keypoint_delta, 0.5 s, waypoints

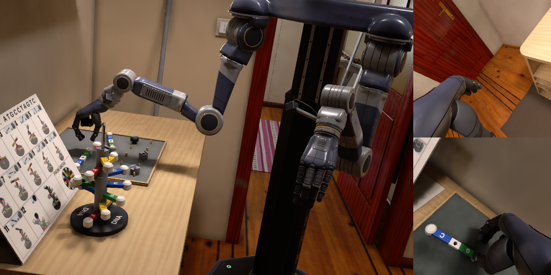R -333 582 1416, 0 100 0, -100 0 7, 22, tips 15 30 124, 24 67 125, 6 66 125, -10 40 66, -21 39 59. L 291 466 952, 0 100 0, 41 0 91, 96, tips 15 12 123, 21 -106 124, 4 -106 125, -13 -107 122, -28 -104 102. Base. Camera 1417, 4 35 93, 99 -12 0

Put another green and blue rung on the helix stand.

R500512498504501500495501500t500498501i500499500m500500501r500500500l500500500 L500500500500500500500500500 B500500500
